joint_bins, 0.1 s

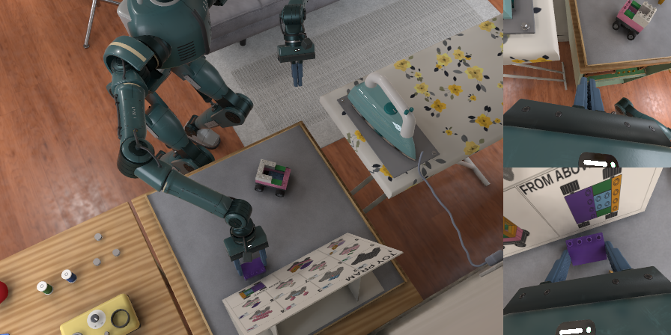R joints 104 52 -121 65 -96 58 55, 619 -495 37, 37 -28 -89, -60 -80 0, 63. L joints 74 48 -65 124 -108 69 23, 454 72 128, 42 -50 -76, -78 -63 -1, 3. Torso joints 238. Base. Camera 779 -800 1391, -21 38 -90, 86 51 1

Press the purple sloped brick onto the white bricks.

135 131 130 136 128 134 124 124 128 128 128 128 128 128 128 15 128 128 128 128
